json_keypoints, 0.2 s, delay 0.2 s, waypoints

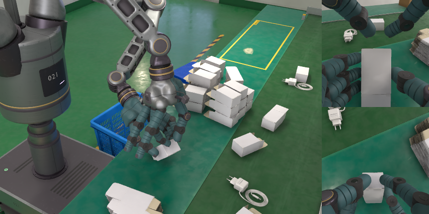R 831 -97 168, 26 -11 -96, -39 -92 0, 18, tips 0 -24 232, 37 164 207, 0 22 234, -37 164 207. L 778 -65 82, 85 -34 -41, -37 -93 -1, 59, tips 0 46 232, 37 -41 235, 0 -41 235, -37 -41 235. Camera 1262 -975 969, -40 73 -56, 87 49 2
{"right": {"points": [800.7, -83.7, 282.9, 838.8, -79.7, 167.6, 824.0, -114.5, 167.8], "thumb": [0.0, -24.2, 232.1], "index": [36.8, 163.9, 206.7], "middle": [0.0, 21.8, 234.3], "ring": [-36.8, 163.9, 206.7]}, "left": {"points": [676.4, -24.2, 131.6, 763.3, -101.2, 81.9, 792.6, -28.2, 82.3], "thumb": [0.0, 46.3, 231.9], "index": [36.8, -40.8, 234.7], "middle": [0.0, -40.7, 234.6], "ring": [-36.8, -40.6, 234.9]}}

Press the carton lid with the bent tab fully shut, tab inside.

{"right": {"points": [801.7, -84.3, 288.3, 839.6, -80.8, 172.9, 825.2, -115.6, 173.3], "thumb": [0.0, -24.0, 231.4], "index": [36.9, 163.7, 206.7], "middle": [0.0, 22.0, 234.3], "ring": [-36.9, 163.7, 206.7]}, "left": {"points": [677.4, -24.7, 134.1, 765.8, -94.7, 82.1, 789.8, -35.0, 82.3], "thumb": [0.0, 38.8, 230.7], "index": [36.9, -35.9, 233.8], "middle": [0.0, -36.6, 233.7], "ring": [-36.9, -37.1, 233.6]}}
